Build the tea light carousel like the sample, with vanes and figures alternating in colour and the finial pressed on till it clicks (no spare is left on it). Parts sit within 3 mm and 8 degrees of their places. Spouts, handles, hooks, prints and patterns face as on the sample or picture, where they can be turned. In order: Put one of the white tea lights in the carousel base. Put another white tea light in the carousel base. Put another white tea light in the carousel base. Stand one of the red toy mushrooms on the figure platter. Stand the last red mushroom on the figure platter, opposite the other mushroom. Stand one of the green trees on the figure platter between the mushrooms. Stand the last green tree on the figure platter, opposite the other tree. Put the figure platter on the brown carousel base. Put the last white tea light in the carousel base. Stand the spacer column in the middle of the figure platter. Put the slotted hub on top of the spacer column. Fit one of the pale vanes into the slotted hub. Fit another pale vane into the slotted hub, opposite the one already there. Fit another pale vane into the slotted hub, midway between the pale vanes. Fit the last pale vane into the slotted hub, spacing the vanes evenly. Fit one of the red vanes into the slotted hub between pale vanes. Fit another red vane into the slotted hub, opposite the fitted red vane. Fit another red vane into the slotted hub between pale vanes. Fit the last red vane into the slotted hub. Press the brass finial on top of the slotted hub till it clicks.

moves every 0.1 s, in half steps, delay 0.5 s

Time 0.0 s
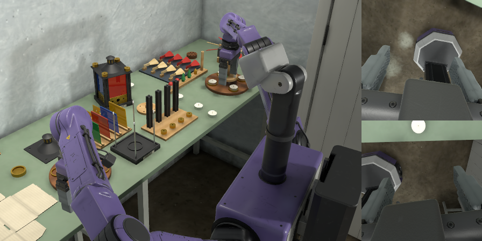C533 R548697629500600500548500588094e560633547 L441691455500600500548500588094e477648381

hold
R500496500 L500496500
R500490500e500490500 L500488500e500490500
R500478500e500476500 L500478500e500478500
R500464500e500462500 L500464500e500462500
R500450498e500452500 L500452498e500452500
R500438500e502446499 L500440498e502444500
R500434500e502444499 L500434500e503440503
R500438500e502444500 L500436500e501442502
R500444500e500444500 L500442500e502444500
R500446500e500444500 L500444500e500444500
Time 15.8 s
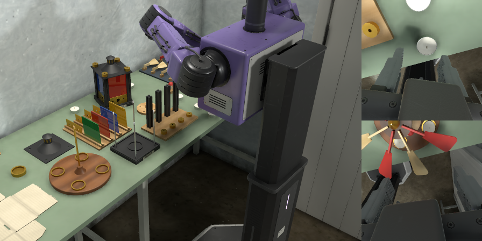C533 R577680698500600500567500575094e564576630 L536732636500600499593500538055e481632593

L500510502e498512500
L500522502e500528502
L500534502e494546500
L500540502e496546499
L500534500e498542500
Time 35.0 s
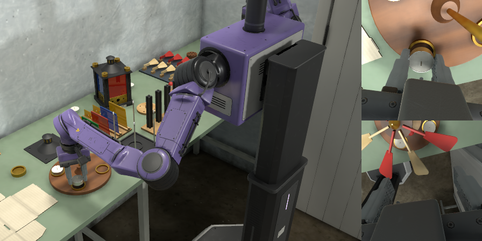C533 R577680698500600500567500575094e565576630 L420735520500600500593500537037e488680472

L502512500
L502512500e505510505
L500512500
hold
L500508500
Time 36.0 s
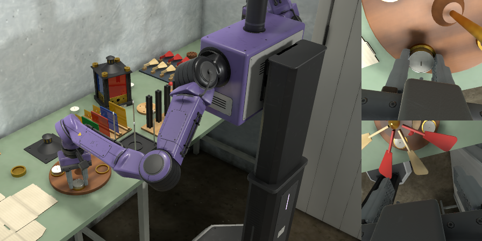C533 R577680698500600500567500575094e565576630 L420739520499600500593501537037e489682473

hold
L500500500500500500509
hold
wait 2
L500498500
L500486500
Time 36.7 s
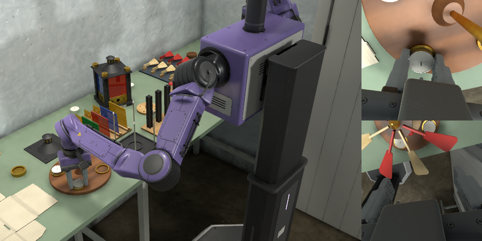C533 R577680698500600500567500575094e565576630 L420739520500600500593500537037e489682472

L500468500
L501436502e488474489
L501404504e481462485
L502372509e472448480
L504352516e462432480
L508342527e453424484
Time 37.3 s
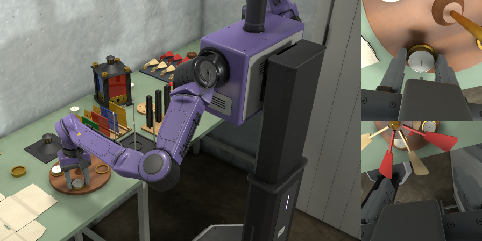C533 R577680698500600500567500575094e565576630 L420738520500600500593500537046e489682472

L513342538499498498500e444416492
L518348558
L523360578500498498509
L531384605
L537412627500498500500
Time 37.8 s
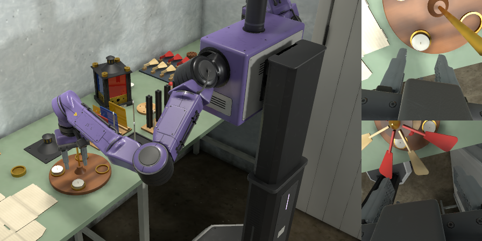C533 R577680697500600500567500575094e565576630 L420716522499600500593501538046e486674469

L543452645
L545486654500496498500
L548516657
L549534655500496498500
L550546651
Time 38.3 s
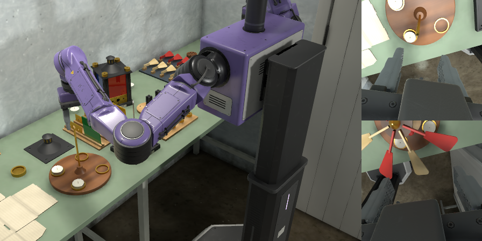C533 R577680697500600500567500575094e564576630 L424688536499600500592500539055e473656469

L552552650502496500500
L559556649
L564556646e459456651
L568556645504498501500e469474653
L573556643e480486652
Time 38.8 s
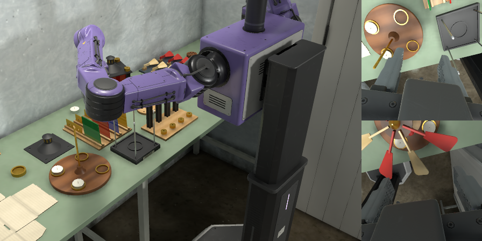C533 R577680698500600500567500575094e564576630 L433687567500600499591500541055e455635484

L578554640504496499500e493494657
L583554637e503504656
L587554634e516512655
L592554631502496500500e527522652
L597554628e539528646
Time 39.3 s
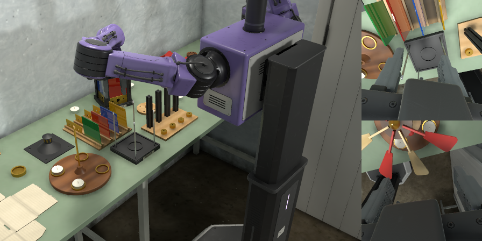C533 R577680698500600500567500575094e564576630 L444697597500600498591501542055e444622513

L600554625e550534641
L602552623504498501500e562536636
L605554620504496501500e572542628
L607552621e583550620
L608552619e594560615
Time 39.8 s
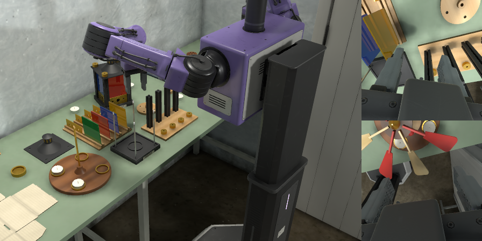C533 R577680698500600500567500575094e564576630 L461708624500600498590500544055e444622545

L606554618502498500500e607568606
L601556613502498500500e616572596
L587558597e614576577
L567558577504498501500
L541552548
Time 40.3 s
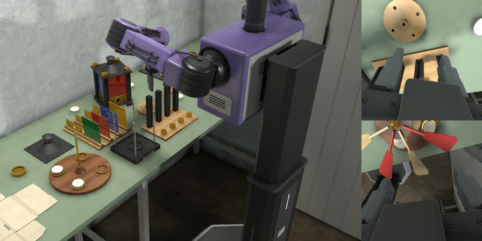C533 R577680698500600500567500575094e564576630 L481719649500600499589500546055e457630573

L518544525
hold
L497514503
hold
hold
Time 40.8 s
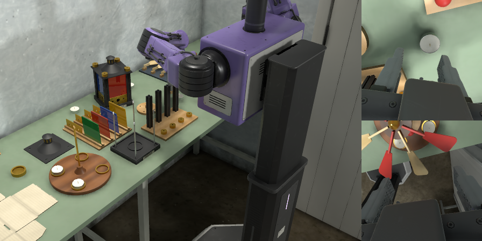C533 R577680698500600500567500575094e564576630 L500731669501600499588500548055e478645592

hold
L500510500
L500520500
L500532500
L500538500
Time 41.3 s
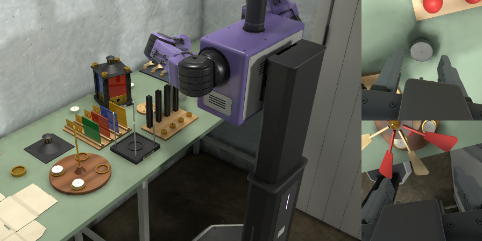C533 R577680698500600500567500575094e564576630 L501735671500600500588500548055e484650595

L500534500
L500524500
L500512500
L500506500500500500480
hold
hold
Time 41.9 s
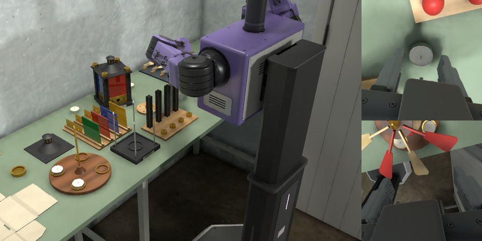C533 R577680698500600500567500575094e565576630 L501740671500600500588500548055e486654595

hold
L500498500
L500488500
L500472500
L499440498
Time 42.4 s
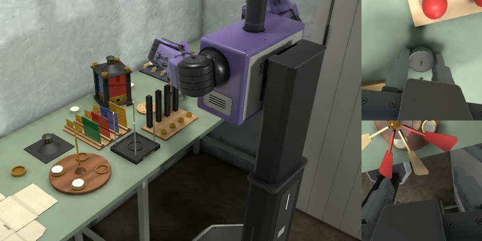C533 R577680698500600500567500575094e564576630 L501743671500600500588500548037e487655595

L498410493e459436490
L494378484e444416484
L490358473e439400472
L483350452e428392457
L476354432500502500500e424390443
L468372407e417394423
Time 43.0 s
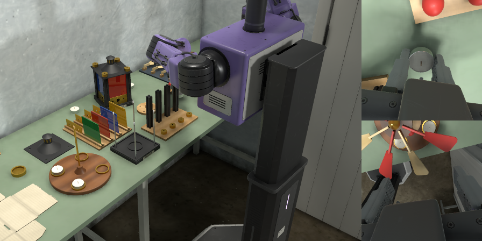C533 R577680698500600500567500575094e564576630 L501737671500600500588500548037e486652595

L459392386498504500500e415404406
L453422368e412422391
L449448355498504500500e414442379
L444474347e418458369
L441490342498504500500e426472361
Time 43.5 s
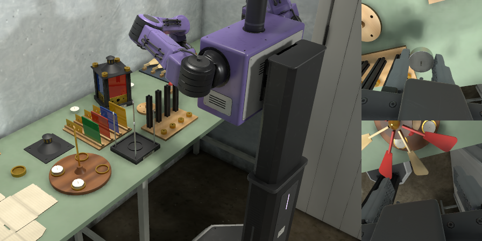C533 R577680698500600500567500575094e565576630 L497707661500600501588500547037e469628585

L439498344496504499500e436484355
L437500345e444496347
L432502346496504499500e455506340
L430502348e465518330
L425504349498504500500e480530319
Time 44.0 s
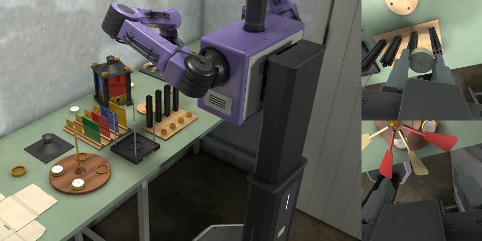C533 R577680698500600500567500575094e565576631 L489696636500600501589500546037e456617566

L422504352498504500500e496544315
L418504355e515560314
L415502356498504501500e535576317
L410504359498504501500e554592322
L408508361e571608335
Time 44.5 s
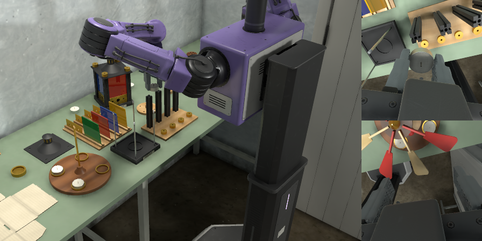C533 R577680698500600500567500575094e565576631 L476696605500600501590499543037e445616534

L407518363498504500500e587616355
L408532367e597616378
L413556372496504501500
L420582384496504501500
L432610402
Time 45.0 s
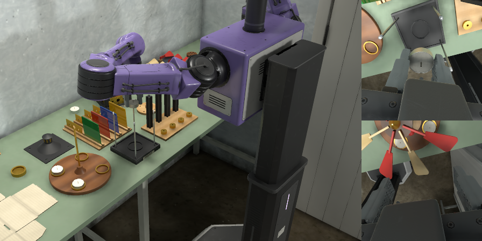C533 R577680698500600500567500575094e565576631 L459696576500600501591499541037e449628496

L448630423
L464636445
L479626468
L490600483e498506501
L496570491
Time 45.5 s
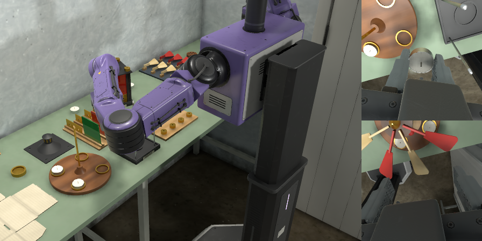C533 R577680697500600500567500575094e565576631 L441708549501600501592499538037e471653470

L499540496
hold
hold
hold
hold
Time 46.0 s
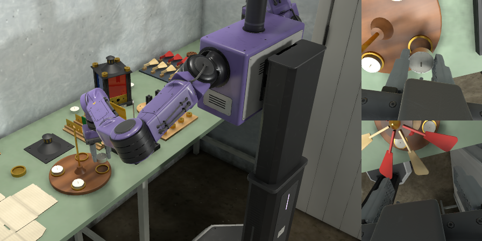C533 R577680698500600500567500575094e565576631 L436730542501600500592499538037e473655469

L500502500
L500506500
L500512498
L500514498
L500516498
L500514500
L500514500
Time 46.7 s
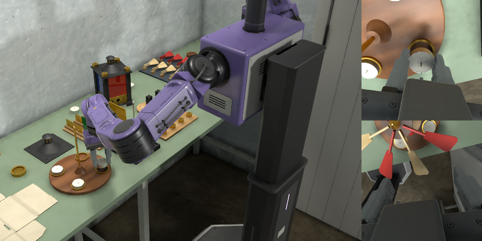C533 R577680698500600500567500575094e565576630 L436734541500600500592500538037e473656469

L500514500
L500516500
L500516500
L500512500
hold
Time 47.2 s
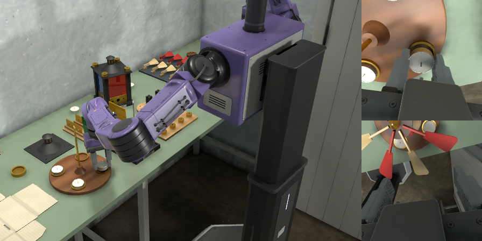C533 R577680698500600500567500575094e565576630 L436737541500600500592500538037e472655470

hold
hold
L500500500
hold
hold
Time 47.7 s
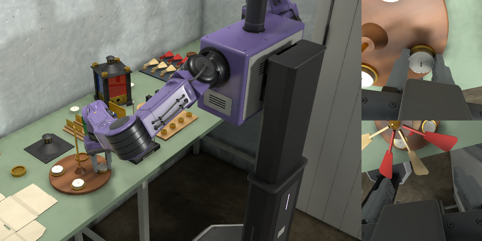C533 R577680698500600500567500575094e565576630 L436739541500600500592500538037e470654470

hold
L500500500500500500509
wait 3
R500500500500500500460
R490502499500496500460 L500492500
R474504497501492502460 L500478500
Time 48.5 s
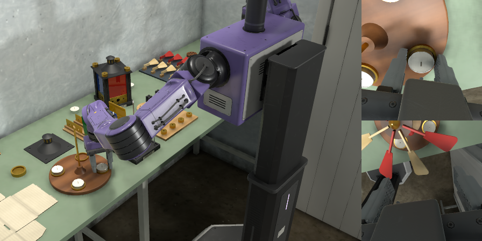C533 R577680698500600500567500575094e565576630 L436739541500600500592500538046e470654470

R443508496503484503477 L502448500
R411512494505476505500 L500416500
R378516491506466508500 L500382498
R355520487508460510500 L499356498
R341524486507454512500e497502503 L499342498
R335524484507452514500e494504515 L499334498
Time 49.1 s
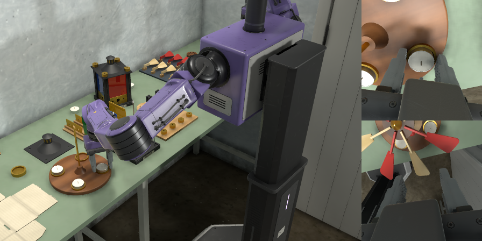C533 R576680697500600500565500576046e564576630 L436738541500600500592500538046e471655470

R332526486504452516500e491508527 L499340496
R332528486504454516500e489514543 L497348495
R333538484502454515500 L494374492
R335548484502454515500 L490402489
R343566484502456515500 L489430487
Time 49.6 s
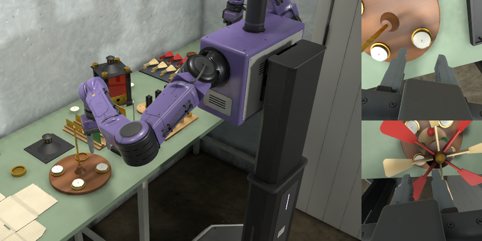C533 R552684695495600504547499588031e562577627 L436715541500600500592500538046e476656467

R353584485500460515500 L487452484
R373608486501464513500 L491470487
R393628489499470512500e438592573
R423640493500478508500 L499494498
R452640496500486506500
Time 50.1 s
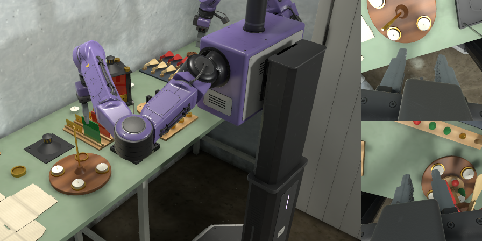C533 R519690691485599503515500599031e558580635 L435686540500600500592500538046e474652468

R476616498
R490584499
R498548501
R500524500
hold
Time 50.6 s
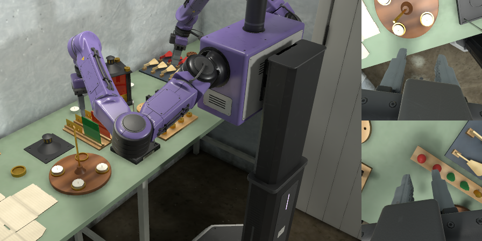C533 R494712688477597498491500600031e545596649 L434680537500600500592500538046e473650468

hold
hold
R502512500
R502526499
R502544499
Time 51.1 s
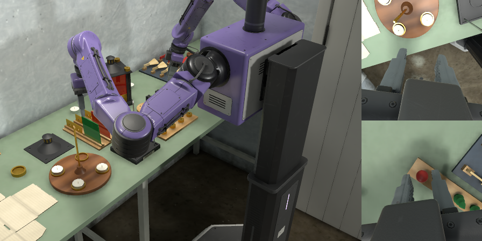C533 R490728688476597497488500599031e541608655 L434680537500600500592500538046e473650468

R500552498
R500546500
R500532500
hold
R500506500500500502483
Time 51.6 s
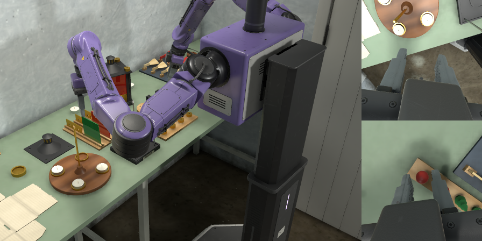C533 R491731688476597497488500599031e541609656 L434680537500600500592500538046e473650468

R502502500
hold
hold
hold
R500502500500500498490e506500508
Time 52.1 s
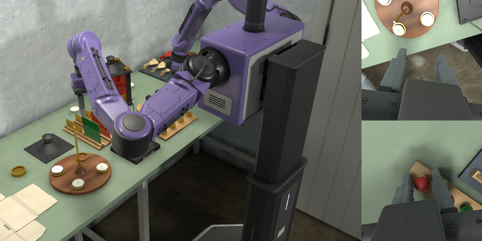C533 R491738688476597497488500599030e539615659 L434680537500600500592500538046e473650468

Re517500521
Re526502534
Re533504540
Re535504540
Re534506538
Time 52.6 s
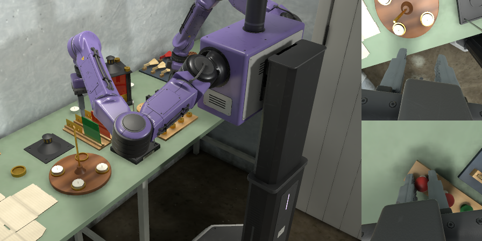C533 R491738688475597497488500599021e540615660 L434680537500600500592500538046e473650468

Re534508538
Re534510536
Re536512536
Re536516536
Re538518537
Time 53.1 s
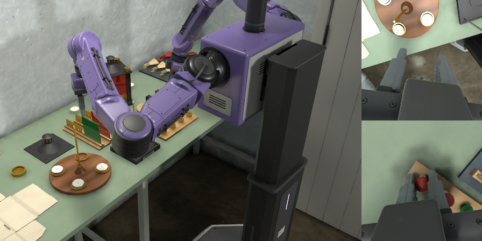C533 R491738688476597497488500599021e544615665 L434680537500600500592500538046e473650468

Re538522537
R500496500e539516533
R500482500
R497468497
R487456486
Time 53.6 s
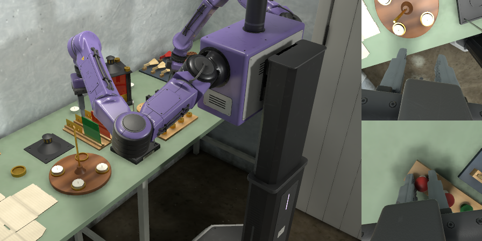C533 R491738688476597497488500599021e551617673 L434680537500600500592500538046e473650468

R468454463
R443460434500498500500
R419472405500496500500
R401484386
R393492378500496500500
